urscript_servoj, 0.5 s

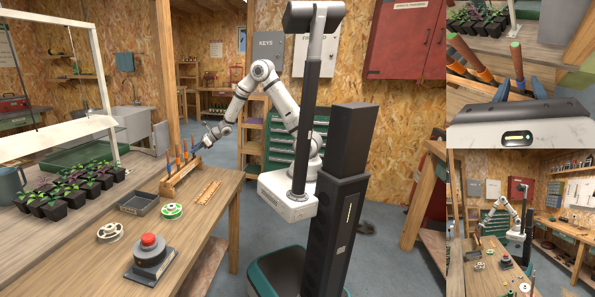R joints -35 32 120 128 34 27, 501 428 923, 32 76 -57, 92 -39 0, 45. Torso joints 466. Base. Camera -722 744 1401, 87 -36 -35, -38 -92 -1
servoj([-0.6102, 0.5508, 2.0925, 2.2263, 0.5891, 0.4783])
rq_move(152)
set_torso([0.466])
set_base([0.000, 0.000, 0.0000])

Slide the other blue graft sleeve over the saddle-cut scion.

servoj([-0.5487, 0.4303, 2.2505, 2.1915, 0.6344, 0.4548])
rq_move(124)
set_base([0.000, 0.000, -0.0001])
